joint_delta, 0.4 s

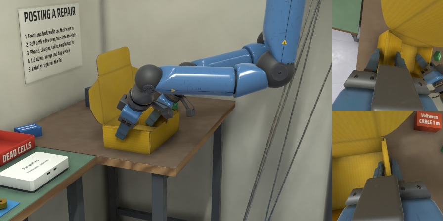R joints -44 11 71 -36 -65 54, 509 36 25, 60 -15 -78, -4 -99 17, 25. L joints 21 -3 95 33 -71 -22, 504 257 66, 51 -35 -78, -4 -92 39, 44. Torso joints 745. Base. Camera -39 1342 492, 34 -89 -29, -93 -36 0

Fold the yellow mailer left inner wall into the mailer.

R497504474477518528501 L397486487307615569497 T499 B500500500
